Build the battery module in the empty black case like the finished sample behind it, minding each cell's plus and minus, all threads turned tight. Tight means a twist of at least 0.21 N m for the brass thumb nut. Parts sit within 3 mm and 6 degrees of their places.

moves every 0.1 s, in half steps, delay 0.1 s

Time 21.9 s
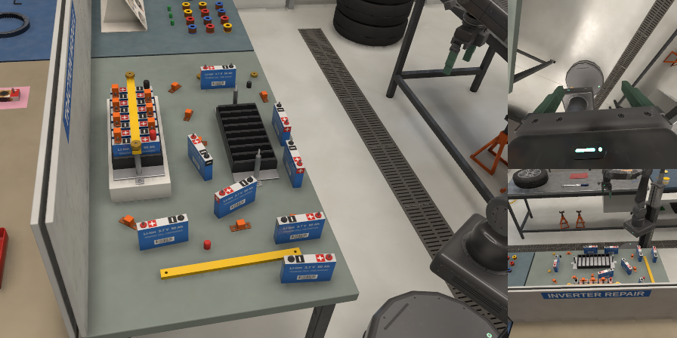C543 R663683563500600500571500571110e698630478

hold
B502499502
B507496508
B513491517
B520487526
B527483534
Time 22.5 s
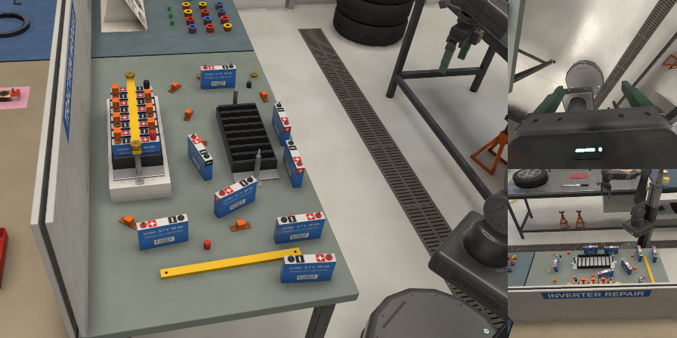C543 R659683566500600500568500573110e696630481

B534479542
B539476549
B544474555
R498500500 B548472560
R498500500 B553469565
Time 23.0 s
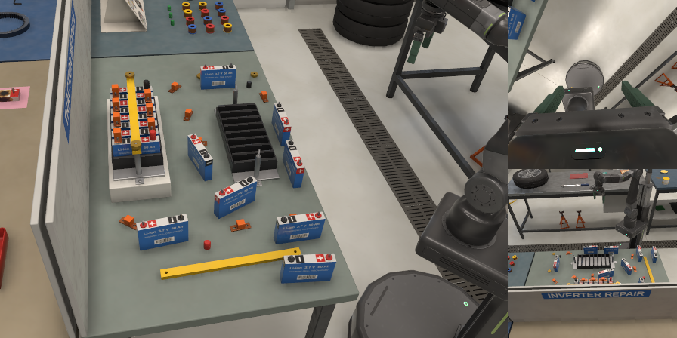C543 R635683578500600500554500584110e688630500

B556467569
B558466572
B560466574
B561466575
B561465575
